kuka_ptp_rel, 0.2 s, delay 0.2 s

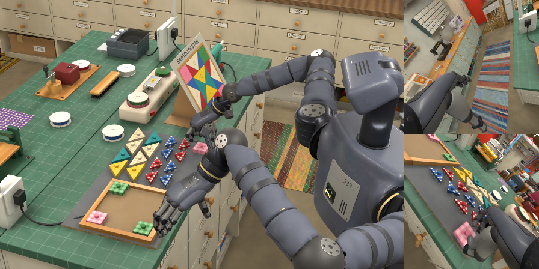R joints 79 126 -105 104 98 -28 -10, 246 -653 898, 0 0 -100, 95 -32 0, 12, tips 18 28 106, 18 66 108, 7 43 74, -10 40 66, -22 39 59. L joints 106 17 -78 97 70 -98 76, 536 -7 1171, 0 0 -100, -100 0 0, 96, tips 15 12 123, 21 -106 124, 4 -106 125, -13 -107 122, -28 -104 102. Torso joints 693. Camera 851 926 2064, -30 -78 -56, -94 35 1

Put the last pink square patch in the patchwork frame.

R: PTP_REL {A1 0.13, A2 -0.42, A3 -0.83, A4 -0.34, A5 -0.09, A6 0.71, A7 -0.02}
R: GRIP(4.7)
R: SET_thumb({thumb_x 0.0, thumb_y 2.5, thumb_z 0.5})
R: SET_index({index_x 0.0, index_y -2.5, index_z 0.0})
L: PTP_REL {A1 -0.01, A2 -0.04, A3 -0.02, A4 -0.07, A5 -0.01, A6 0.02, A7 -0.03}
